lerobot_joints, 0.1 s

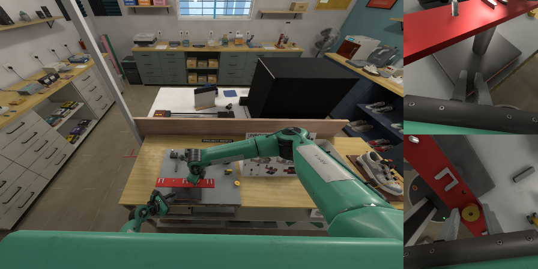R joints 70 12 -108 96 -113 71 26, 447 33 141, -1 0 -100, 91 -42 -1, 40. L joints -25 15 -7 105 -121 37 -63, 397 165 42, 59 -58 -56, -70 -71 -1, 14. Torso joints 919. Base. Head 1 47. Camera 132 2 849, 68 1 -73, 2 -100 0
{"right_j1.pos": 69.8, "right_j2.pos": 12.0, "right_j3.pos": -108.3, "right_j4.pos": 96.5, "right_j5.pos": -112.9, "right_j6.pos": 71.2, "right_j7.pos": 26.2, "right_grip.pos": 37, "left_j1.pos": -25.4, "left_j2.pos": 14.8, "left_j3.pos": -7.5, "left_j4.pos": 104.5, "left_j5.pos": -120.5, "left_j6.pos": 36.9, "left_j7.pos": -63.4, "left_grip.pos": 13, "t1.pos": 918.7, "forward.pos": 0.0, "left.pos": 0.0, "turn_left.pos": 0.0, "pan.pos": 1.0, "tilt.pos": 47.1}

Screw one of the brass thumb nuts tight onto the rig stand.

{"right_j1.pos": 73.1, "right_j2.pos": 10.9, "right_j3.pos": -112.1, "right_j4.pos": 96.4, "right_j5.pos": -110.2, "right_j6.pos": 67.6, "right_j7.pos": 0.3, "right_grip.pos": 37, "left_j1.pos": -25.2, "left_j2.pos": 14.6, "left_j3.pos": -7.6, "left_j4.pos": 103.8, "left_j5.pos": -121.8, "left_j6.pos": 37.1, "left_j7.pos": -63.0, "left_grip.pos": 13, "t1.pos": 918.4, "forward.pos": 0.2, "left.pos": -0.1, "turn_left.pos": 0.0, "pan.pos": 1.0, "tilt.pos": 47.0}
